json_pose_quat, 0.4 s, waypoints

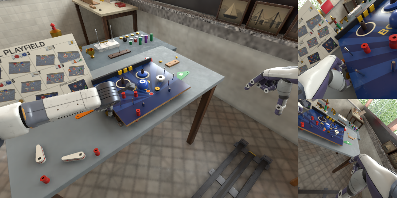R 383 -445 1007, 0 0 -100, 99 10 0, 72, tips 15 -12 123, 15 106 123, 6 43 75, -10 40 66, -21 39 59. L 606 69 816, 0 1 -100, -90 -43 -1, 9, tips 15 -31 124, 15 -65 125, 7 -44 67, -9 -40 59, -21 -40 53. Base. Head -13 44. Camera 130 -18 1333, 70 -16 -70, -22 -98 0
{"right": {"position": [0.383, -0.445, 1.007], "rotation": [0.001, -0.670, -0.742, -0.002], "gripper": 0.072, "thumb": [0.015, -0.012, 0.123], "index": [0.015, 0.106, 0.123], "middle": [0.006, 0.043, 0.075], "ring": [-0.010, 0.040, 0.066], "little": [-0.021, 0.039, 0.059]}, "left": {"position": [0.606, 0.069, 0.816], "rotation": [0.004, -0.847, 0.532, 0.000], "gripper": 0.009, "thumb": [0.015, -0.031, 0.124], "index": [0.015, -0.065, 0.125], "middle": [0.007, -0.044, 0.067], "ring": [-0.009, -0.040, 0.059], "little": [-0.021, -0.040, 0.053]}, "base": [0.000, 0.000, 0.000], "head": [-0.221, 0.769]}

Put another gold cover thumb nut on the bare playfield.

{"right": {"thumb": [0.015, -0.013, 0.123], "index": [0.015, 0.107, 0.123], "middle": [0.006, 0.043, 0.074], "little": [-0.021, 0.039, 0.060]}, "left": {"position": [0.605, 0.070, 0.869], "gripper": 0.000, "thumb": [0.016, -0.045, 0.120], "index": [0.017, -0.052, 0.121], "middle": [0.007, -0.045, 0.063], "ring": [-0.010, -0.041, 0.057], "little": [-0.021, -0.041, 0.051]}}
